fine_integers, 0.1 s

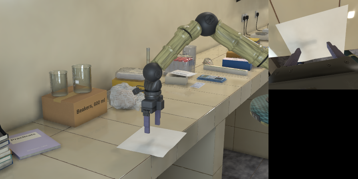R 614 -42 63, 0 1 -100, -63 -78 -1, 90. Camera 970 1327 638, -19 -94 -28, -98 20 -1
61394,-4151,6307,-29490,10436,72,8987

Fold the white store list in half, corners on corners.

61272,-4106,5813,-29507,10433,56,8987
